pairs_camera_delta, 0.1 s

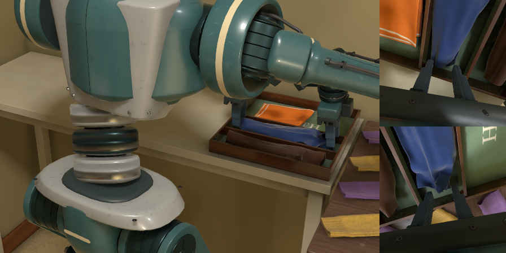R 352 26 1410, 14 80 58, 42 -58 70, 33. L 130 -26 1505, 2 77 64, -43 58 -69, 33. Base. Camera 719, 1 -89 -46

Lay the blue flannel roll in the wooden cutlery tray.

R: position x=+1 y=-9 z=-7 rotation rx=-1.0 ry=-0.6 rz=+1.1 grip=+3 | L: position x=-2 y=-9 z=-4 rotation rx=-1.8 ry=-0.2 rz=+0.3 | base forward=+0 left=+0 turn_left=+0.0
